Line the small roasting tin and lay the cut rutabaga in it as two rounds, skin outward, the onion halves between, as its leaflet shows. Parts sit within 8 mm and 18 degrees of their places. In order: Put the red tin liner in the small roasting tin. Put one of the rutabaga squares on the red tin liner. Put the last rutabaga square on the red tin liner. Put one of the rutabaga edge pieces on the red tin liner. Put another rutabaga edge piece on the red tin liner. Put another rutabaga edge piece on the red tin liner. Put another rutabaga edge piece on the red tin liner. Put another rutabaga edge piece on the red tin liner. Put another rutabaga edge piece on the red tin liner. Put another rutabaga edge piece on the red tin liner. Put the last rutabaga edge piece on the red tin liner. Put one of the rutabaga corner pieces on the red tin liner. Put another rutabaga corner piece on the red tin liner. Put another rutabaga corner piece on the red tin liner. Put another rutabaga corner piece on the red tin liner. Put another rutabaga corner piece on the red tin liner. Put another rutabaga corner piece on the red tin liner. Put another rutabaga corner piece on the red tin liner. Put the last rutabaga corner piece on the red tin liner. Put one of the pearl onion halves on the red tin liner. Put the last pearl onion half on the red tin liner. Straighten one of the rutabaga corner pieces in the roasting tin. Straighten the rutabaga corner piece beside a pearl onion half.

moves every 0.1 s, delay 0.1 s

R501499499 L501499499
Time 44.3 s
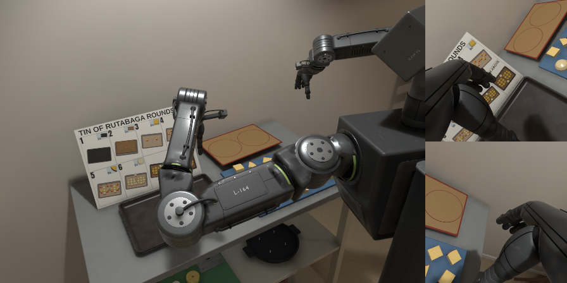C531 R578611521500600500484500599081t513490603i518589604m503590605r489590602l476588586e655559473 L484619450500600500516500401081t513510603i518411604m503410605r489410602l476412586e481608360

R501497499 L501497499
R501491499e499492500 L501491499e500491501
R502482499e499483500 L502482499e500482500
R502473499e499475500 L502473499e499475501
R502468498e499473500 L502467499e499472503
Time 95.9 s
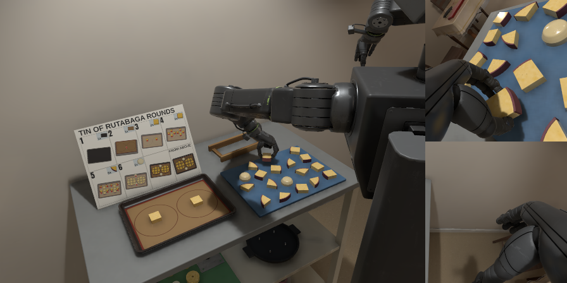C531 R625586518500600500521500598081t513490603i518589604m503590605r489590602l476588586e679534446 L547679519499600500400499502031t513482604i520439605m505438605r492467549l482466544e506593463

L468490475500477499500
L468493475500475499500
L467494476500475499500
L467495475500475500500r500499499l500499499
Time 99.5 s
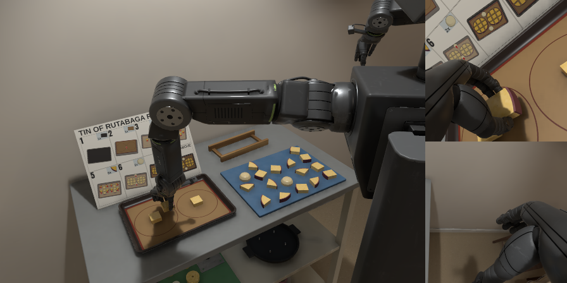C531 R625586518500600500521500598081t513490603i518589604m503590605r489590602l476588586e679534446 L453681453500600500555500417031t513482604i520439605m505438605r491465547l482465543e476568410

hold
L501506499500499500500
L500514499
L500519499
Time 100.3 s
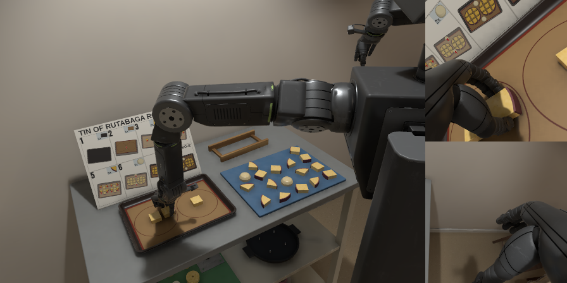C531 R625586518500600500521500598081t513490603i518589604m503590605r489590602l476588586e679534446 L452688453500600500556500417031t513482604i520439605m505438605r491465547l482465543e477573416

hold
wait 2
L500498499t500493499i500503500m500505499r500499500
Lt500501500i500501500m500501500r500500499
Li500499500m500499500r500501500
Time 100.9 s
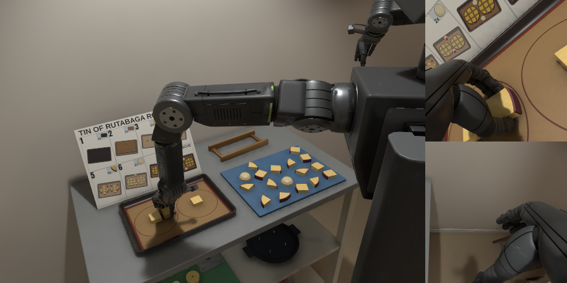C531 R625586518500600500521500598081t513490603i518589604m503590605r489590602l476588586e679534446 L452688453500600500556500417031t513482604i520439605m505438605r492465547l482465543e477573417

L501497498t500501500i500498500m500498500r500501500
L501492498t500501500i500497500m500497500
L502486499t500502500i500497500m500497500
L504477500500499500500t500505500i500495500m500496500r500500503l500501503
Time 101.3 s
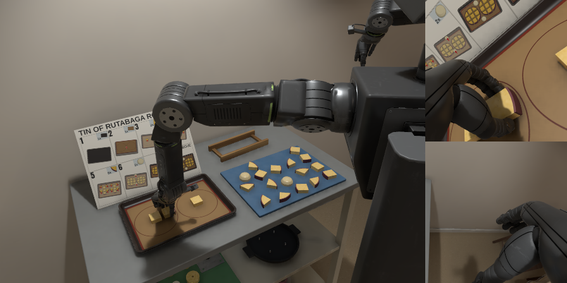C531 R625586518500600500521500598081t513490603i518589604m503590605r489590602l476588586e679534446 L452687453500600500556500417036t513485604i520437605m505435606r492466547l482465542e477573416

L508470500t500504500m500498500
L516462502r500501506l501502505
L523456503l500501502
L528452504500501499500l501502503e507457490
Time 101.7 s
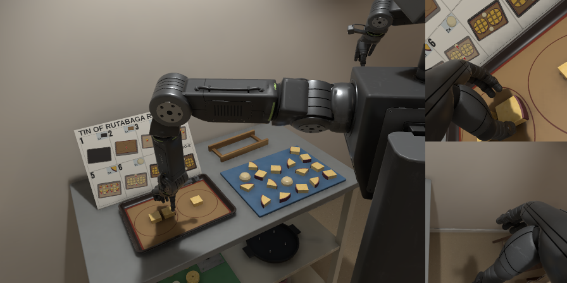C531 R625586518500600500521500598081t513490603i518589604m503590605r489590602l476588586e679534446 L454679453500600500557500418044t513489604i520433605m506432606r492466551l482466546e476565411

L530451505r500500502e510454497
L531451505l501501502e514452506
L531452505e517451510
L531452505r500499501e522450515
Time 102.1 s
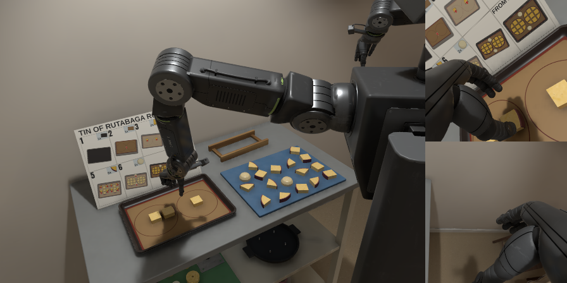C531 R625586518500600500521500598081t513490603i518589604m503590605r489590602l476588586e679534446 L463663455500600500557500418044t513489604i520432605m506432606r492467554l482468549e479550409

L530453505l500500501e525450517
L527457504e526455517
L523464503l500499501e525463515
L515476502e517476510
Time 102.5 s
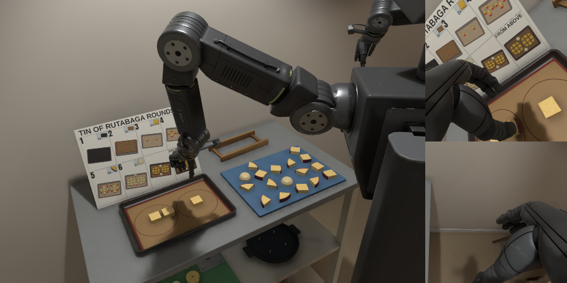C531 R625586518500600500521500598081t513490603i518589604m503590605r489590602l476588586e679534446 L472650457500600500557500418044t513489604i520432605m506432606r492466555l482468549e487534414

L509488500e509488505
Le503496502
hold
hold
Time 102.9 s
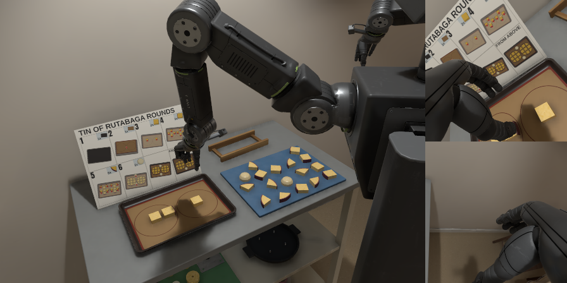C531 R625586518500600500521500598081t513490603i518589604m503590605r489590602l476588586e679534446 L477642457500600500556500417044t513489604i520432605m506432606r492466555l482467550e491527416

hold
L502500499
L509504501499503498500
L522512503498508494500
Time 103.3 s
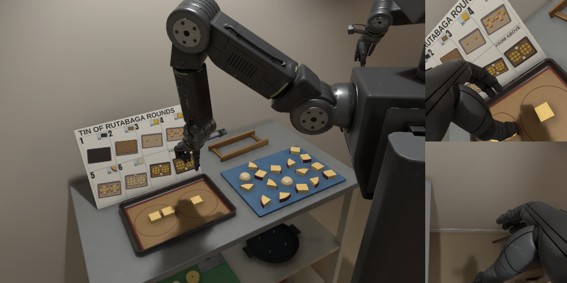C531 R625586518500600500521500598081t513490603i518589604m503590605r489590602l476588586e679534446 L477642457500600500556500417044t513489604i520432605m506432606r492466555l482467550e492527416

L541522506497514488500
L561531506496521482500e484527510
L582536504495527477500e481537514
L600538499494533472500e479547516
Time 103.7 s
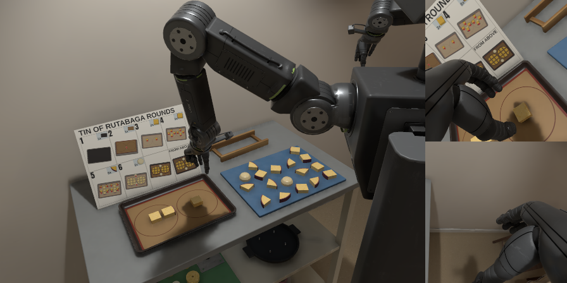C531 R625586518500600500521500598081t513490603i518589604m503590605r489590602l476588586e679534446 L488648459511599496545491411044t513489604i520432605m506432606r492466555l482467550e488532418

L615535492493539469500e478557515
L625529482494544467500e479568513
L629520472496548467500e482577511
L628511464500550468500
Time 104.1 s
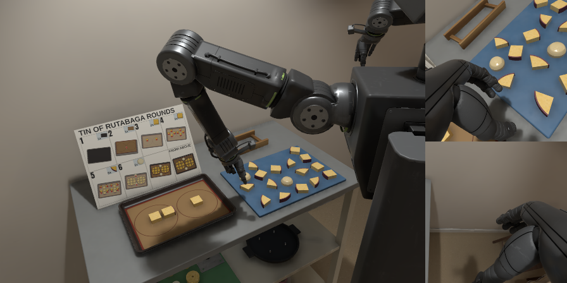C531 R625586518500600500521500598081t513490603i518589604m503590605r489590602l476588586e679534446 L524660458537590478500477403044t513489604i520432605m506432606r492466555l482467550e482549424

L621503461504551471500
L611498463509549475500
L598497470515544481500e511603491
L586497481521536487500e521602484
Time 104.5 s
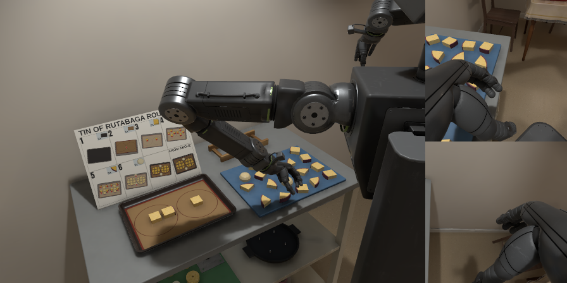C531 R625586518500600500521500598081t513490603i518589604m503590605r489590602l476588586e679534446 L563663445547576455441489420044t513489604i520432605m506432606r492466555l482467550e479577426

L573499496526527494500e531599477
L561500513529515500500e539592471
L547501530530503506500e547584466
L532500544528491511500e553575462
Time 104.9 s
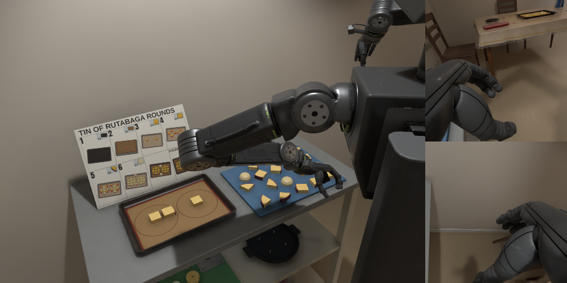C531 R625586518500600500521500598081t513490603i518589604m503590605r489590602l476588586e679534446 L587662441540581457417511445044t513489604i520432605m506432606r492466555l482467550e487610419

L516500553524481514500e558565460
L500500557519472517500e561556459
L485501554513467518500e563546459
L472503547508463518500e562537461
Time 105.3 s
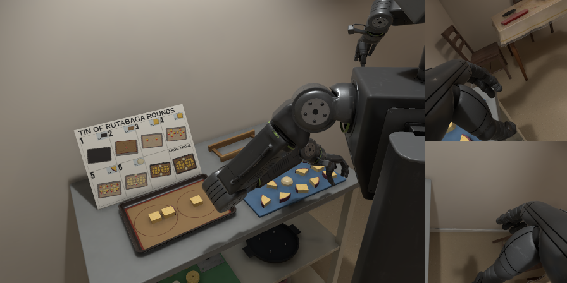C531 R625586518500600500521500598081t513490603i518589604m503590605r489590602l476588586e679534446 L597663459530595490422518440044t513489604i520432605m506432606r492466555l482467550e505633407

L463504536503462517500e559528464
L459506525499463516500e554520469
L460506514497467514500e548514474
L464506506496472511500e540510479
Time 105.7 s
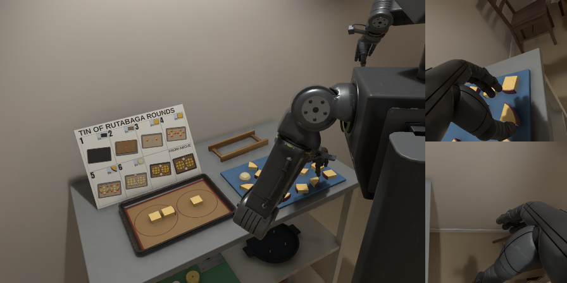C531 R625586518500600500521500598081t513490603i518589604m503590605r489590602l476588586e679534446 L586665473513599504450510414044t513489604i520432605m506432606r492466555l482467550e524643395

L471506501496478509500e531507484
L480504499497485506500e521504490
L489502498498491504500
hold
